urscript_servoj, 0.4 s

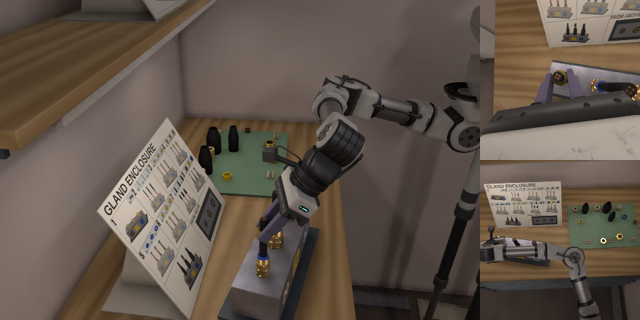R joints -12 106 -85 84 -109 90 80, 678 503 196, 55 17 -82, 28 -96 -1, 27. Torso joints 627. Base. Camera 563 1127 708, 22 -84 -49, -97 -24 -1
servoj([-0.2128, 1.8518, -1.4868, 1.4665, -1.8997, 1.5676, 1.3900])
rq_move(192)
set_torso([0.627])
set_base([0.000, 0.000, 0.0000])

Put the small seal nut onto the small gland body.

servoj([-0.2016, 1.7919, -1.5424, 1.5166, -1.9554, 1.5209, 1.4449])
rq_move(255)
set_base([0.000, 0.000, -0.0002])
